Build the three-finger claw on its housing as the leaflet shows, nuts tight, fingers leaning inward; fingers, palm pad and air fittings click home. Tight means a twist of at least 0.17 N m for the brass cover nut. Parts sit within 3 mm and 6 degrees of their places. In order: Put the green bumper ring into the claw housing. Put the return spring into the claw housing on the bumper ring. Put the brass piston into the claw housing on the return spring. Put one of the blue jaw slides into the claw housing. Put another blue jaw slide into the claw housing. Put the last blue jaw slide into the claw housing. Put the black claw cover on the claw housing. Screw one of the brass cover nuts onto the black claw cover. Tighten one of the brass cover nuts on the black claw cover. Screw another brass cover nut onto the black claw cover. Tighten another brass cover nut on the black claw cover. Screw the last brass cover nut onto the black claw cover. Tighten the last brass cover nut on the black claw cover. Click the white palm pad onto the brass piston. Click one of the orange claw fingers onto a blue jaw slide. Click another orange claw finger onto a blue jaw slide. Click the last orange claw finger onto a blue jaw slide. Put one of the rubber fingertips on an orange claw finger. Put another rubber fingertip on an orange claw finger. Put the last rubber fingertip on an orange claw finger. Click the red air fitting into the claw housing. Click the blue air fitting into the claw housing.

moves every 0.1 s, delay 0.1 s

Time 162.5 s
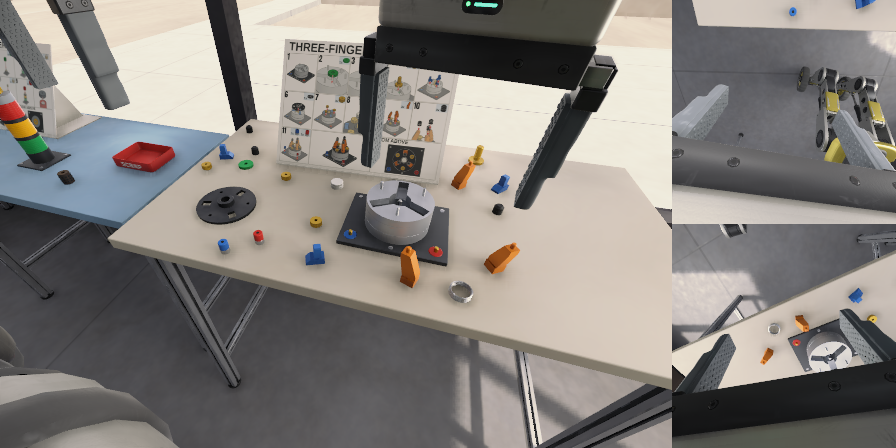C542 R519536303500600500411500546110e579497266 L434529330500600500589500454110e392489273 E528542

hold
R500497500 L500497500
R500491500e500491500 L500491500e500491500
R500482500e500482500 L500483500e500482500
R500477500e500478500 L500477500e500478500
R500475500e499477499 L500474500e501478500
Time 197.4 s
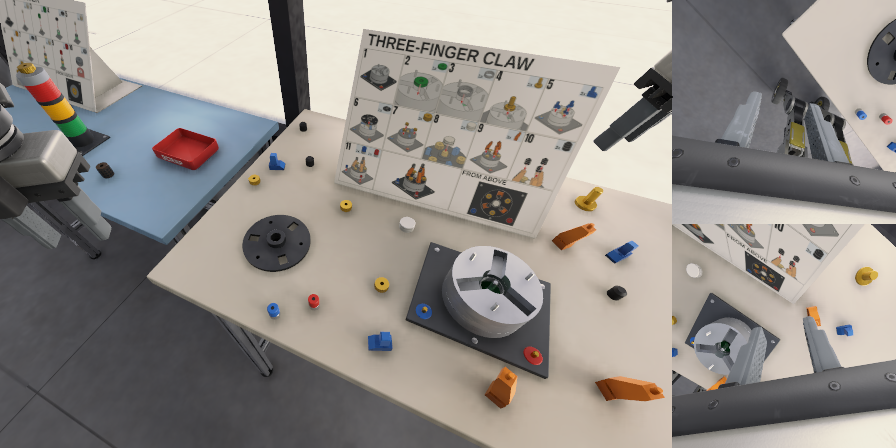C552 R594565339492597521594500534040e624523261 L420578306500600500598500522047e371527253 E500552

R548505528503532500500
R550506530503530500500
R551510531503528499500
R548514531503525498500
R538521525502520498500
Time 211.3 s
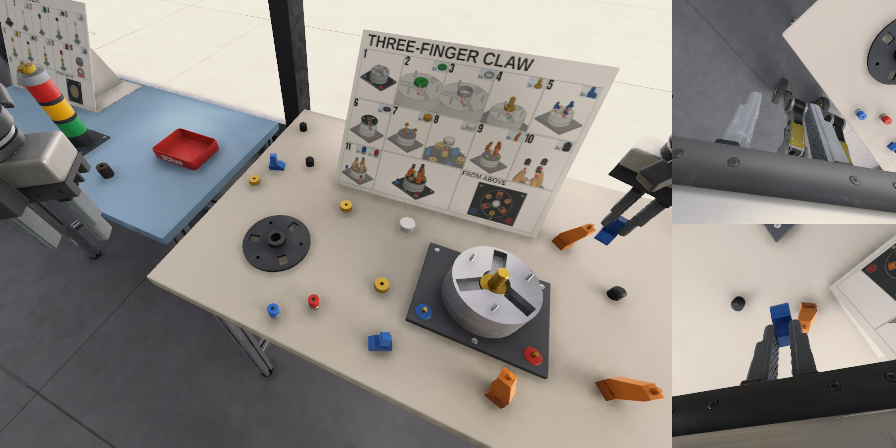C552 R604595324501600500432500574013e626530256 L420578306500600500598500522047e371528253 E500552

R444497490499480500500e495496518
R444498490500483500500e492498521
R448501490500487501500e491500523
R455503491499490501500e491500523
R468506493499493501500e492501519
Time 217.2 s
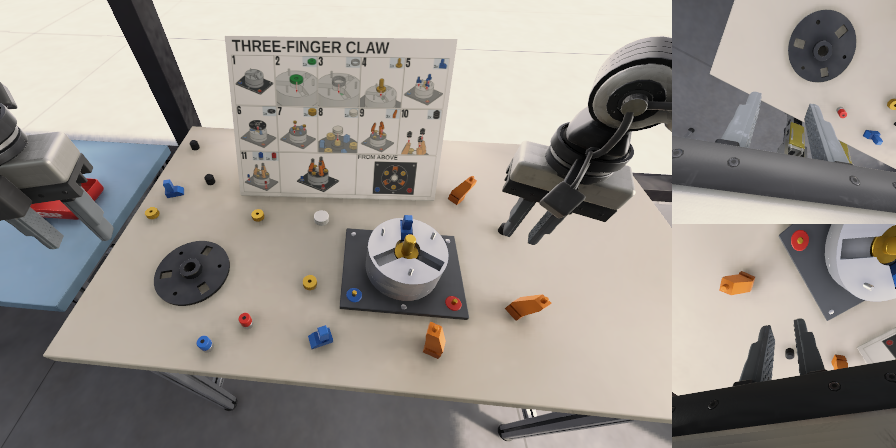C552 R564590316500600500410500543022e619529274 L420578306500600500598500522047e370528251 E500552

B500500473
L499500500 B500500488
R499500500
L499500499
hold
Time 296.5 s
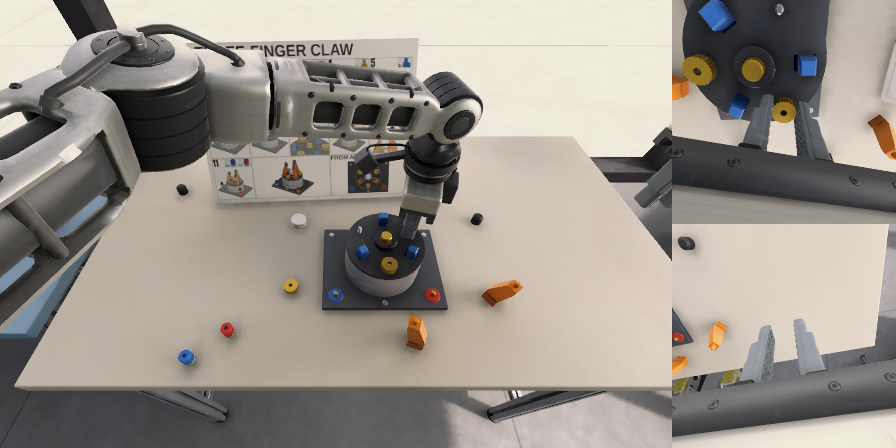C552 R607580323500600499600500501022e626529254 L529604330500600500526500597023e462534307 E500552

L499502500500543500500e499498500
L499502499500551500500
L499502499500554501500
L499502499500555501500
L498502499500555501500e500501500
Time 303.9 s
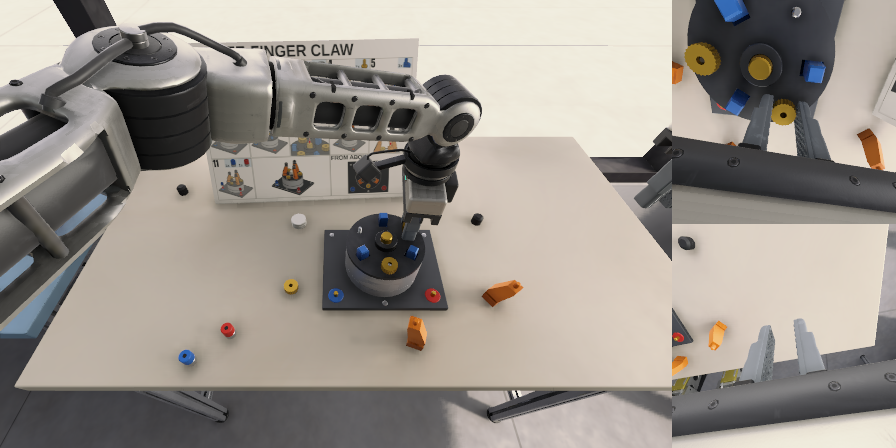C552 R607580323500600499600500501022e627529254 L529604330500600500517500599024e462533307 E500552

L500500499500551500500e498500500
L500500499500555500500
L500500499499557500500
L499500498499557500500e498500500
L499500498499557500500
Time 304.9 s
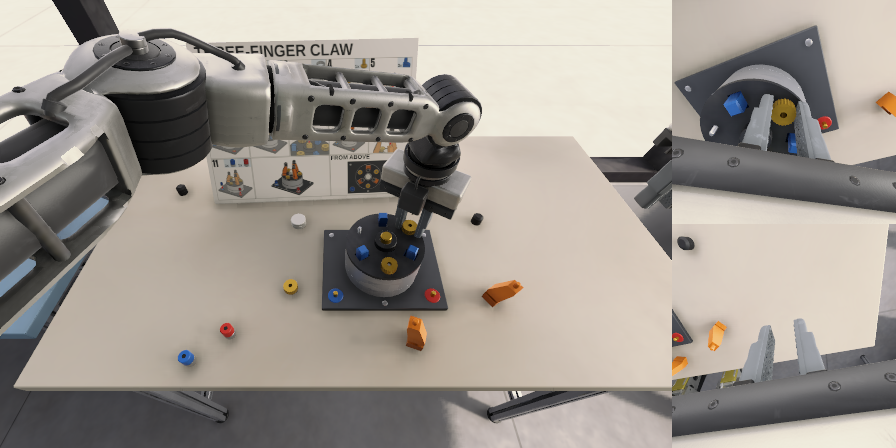C552 R607579323500600499600500501022e626528253 L529604330501600501578500437024e462534307 E500552

L496500498500557501500e501499501
L496500499500557501500e498497500
L496500499500556501500
L496500500500556501500
L496500500500557502500
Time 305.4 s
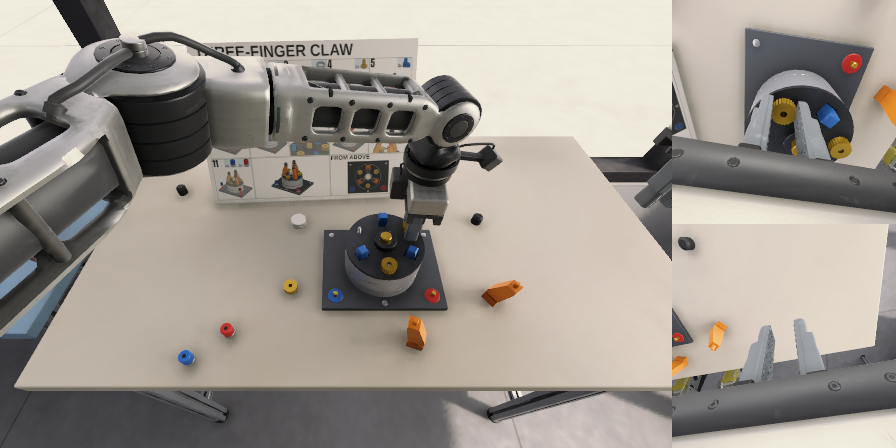C552 R607580323500600499600500501022e626529254 L529605330501600500481500402023e462535307 E500552

L496500501501556501500e501498501
L496500501501556501500e501497501
L496500501501557501500e501499501
L497500501500557501500e500500500
L497500501500556501500
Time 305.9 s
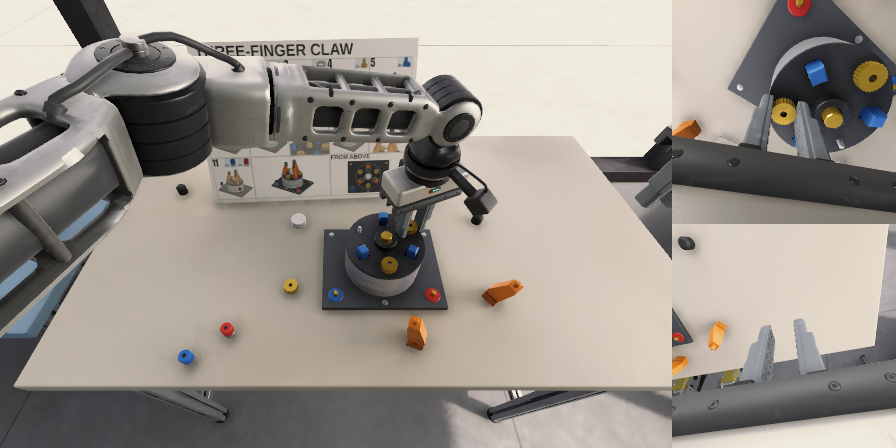C552 R607579323500600499600500501022e626528254 L529604329501600500404500472023e462535307 E500552

L497500502501556501500
L498500502501556501500e498499499
L498500502500556500500
L498500501500547500500
L499500501501534500500
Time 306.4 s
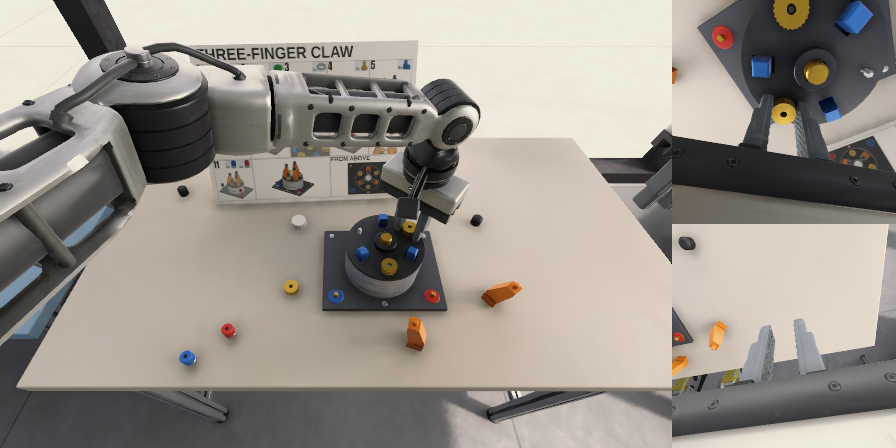C552 R607580323500600499600500501022e626529254 L529605330500600500428500570023e462537307 E500552

L499500501500520500500
hold
hold
L499500501500500500510
L499500501501500500508
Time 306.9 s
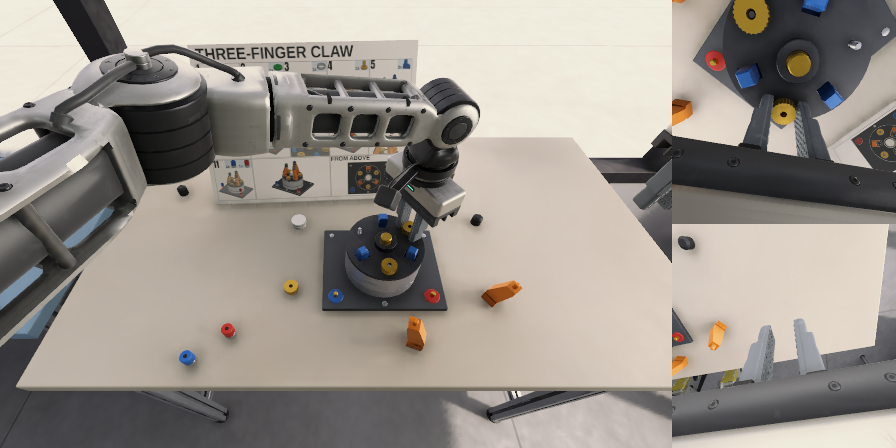C552 R607580323500600499600500501022e626529254 L529605330500600500448500585023e462537307 E500552

L500500500500499500500
L500500500500487500500e503496501
L500500500500472500500
L500499500500459500500
L500499500500449500500
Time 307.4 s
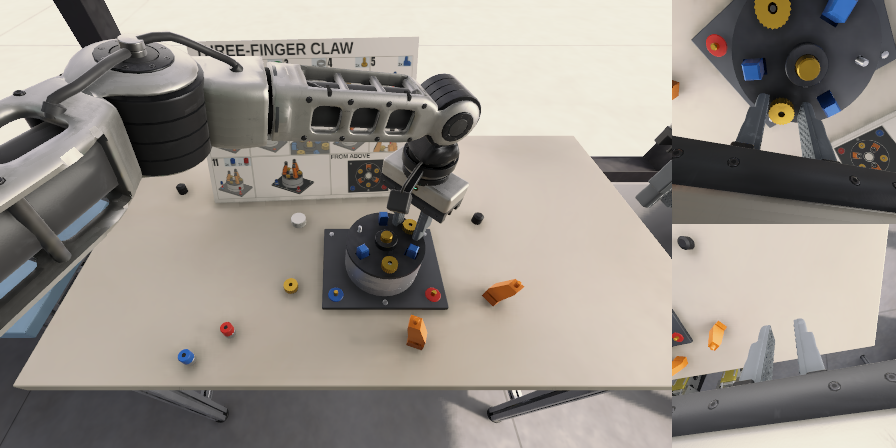C552 R607579323500600499600500501022e626529254 L529604330500600500425500567031e461535307 E500552

L500501500500444500500e502499500
L500500500500443500500
L500500500500444500500
L500500499500444500500e500498500
L500500500500443500500
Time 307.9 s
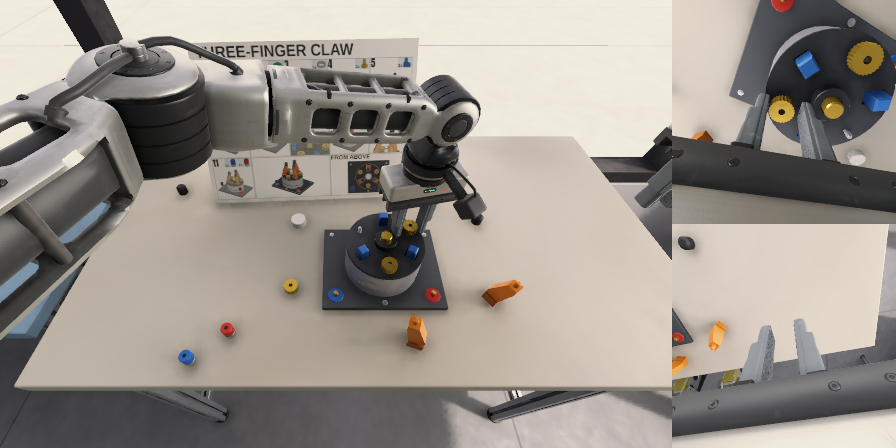C552 R607580323500600499600500501022e627529254 L529605330500600500405500468031e462536307 E500552

L500500500500443500500
L500500500500443500500e501499500
L500500500500444500500
L500500500500444500500
L500500500500443500500e501498500
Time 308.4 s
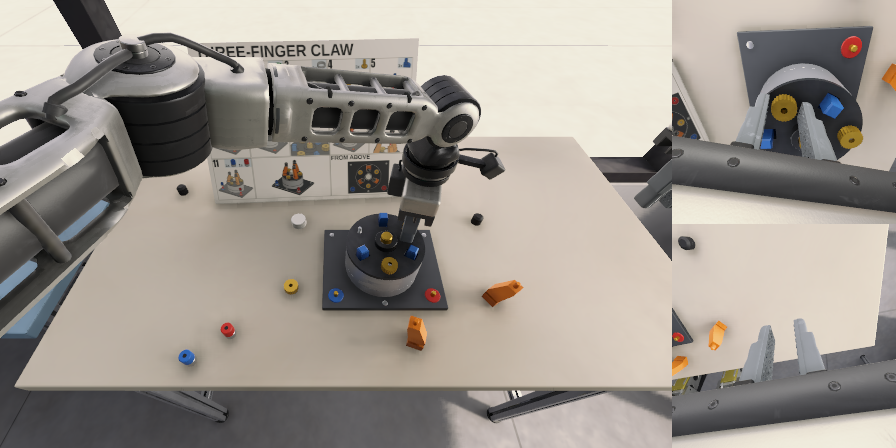C552 R607580323500600499600500501022e627529254 L529605330500600500484500401031e462535307 E500552

L500500500500443500500
L500500500500443500500
L500500500500443500500e502497500
L500500500500444500500
L500500500500444500500
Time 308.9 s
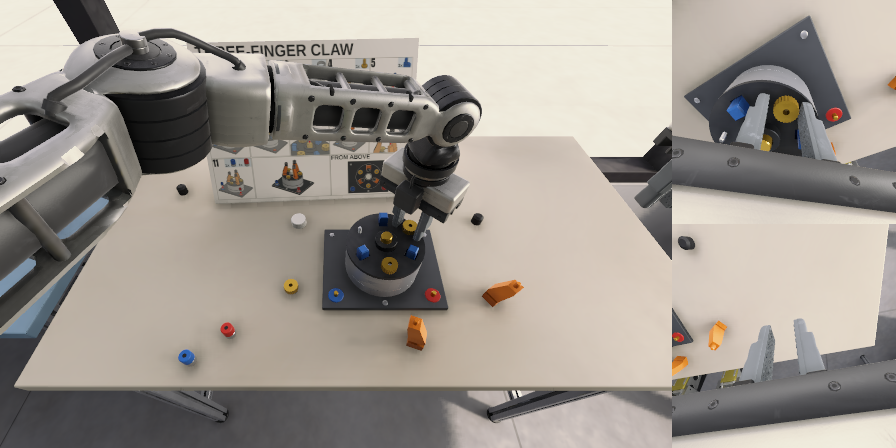C552 R607580323500600499600500501022e627529254 L529604330500600500574500432031e462534307 E500552

L500500500500443500500
L500500500500443500500e501498500
L500500500500444500500
L500500500501444500500
L500500500501443500500e500498500
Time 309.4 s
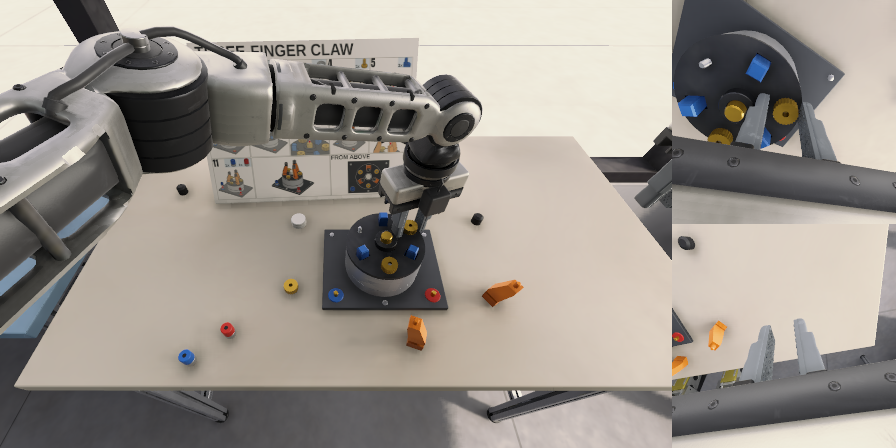C552 R607580323500600499600500501022e626529254 L529604330499600500590500543031e462534307 E500552

L500500500500443499500
L500499500500444499500e500497501
Re500500499 L500500500500453500500
L500500500500465500468
L500500500500480500500
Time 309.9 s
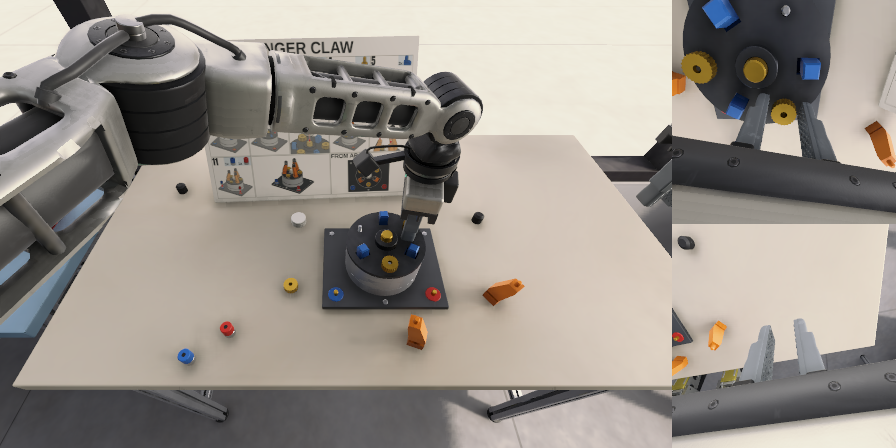C552 R607579323500600499600500501022e627528254 L529604330500600500520500598031e463532307 E500552

hold
hold
L499501500500501500500
L499501500500512500500
L499501500500528500500
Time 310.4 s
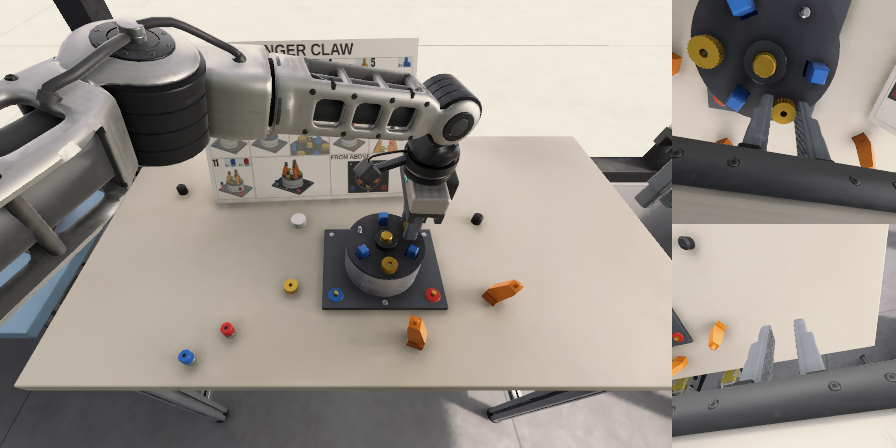C552 R607580323500600499600500501022e626528254 L529604330500600500503500600024e462532307 E500552

L499501500500542500500
L499501500500552500500
L499501499500556500500e499500500
L499501499500557501500
L499501499500557501500
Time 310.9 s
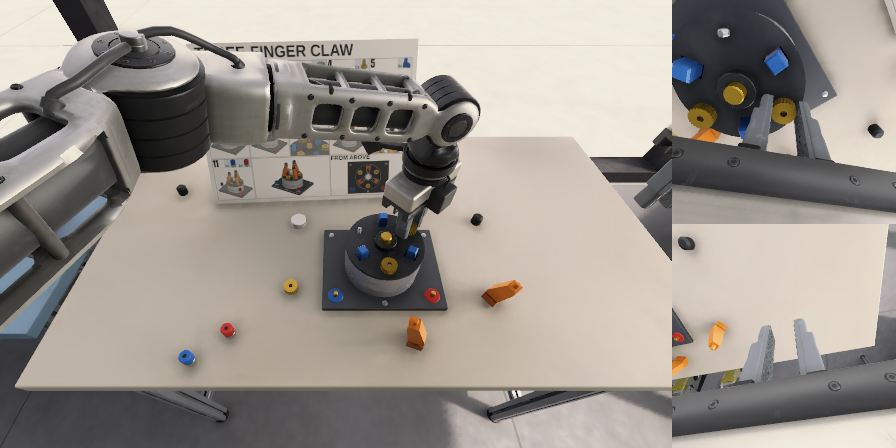C552 R607580323500600499600500501022e626529254 L529605330500600500574499567024e462534307 E500552

L499501499500557501500
L498501498499557501500e500500500
L498501498499558501500
L497501498500558501500
L497501498500557501500e499500500
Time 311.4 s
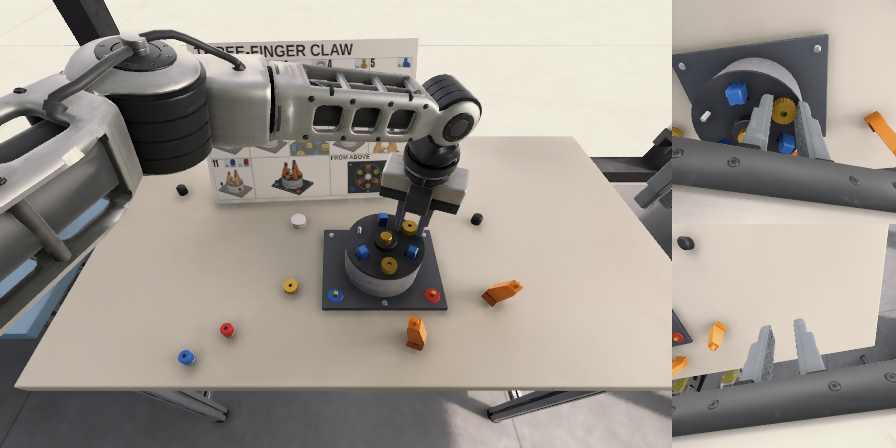C552 R607580323500600499600500501022e626529253 L529604330501600501590500456024e462535307 E500552

L497501499499557501500
L497501499500557502500
L496501499500557502500e500500500
L496501499500557501500e500498501
L496501500500557501500
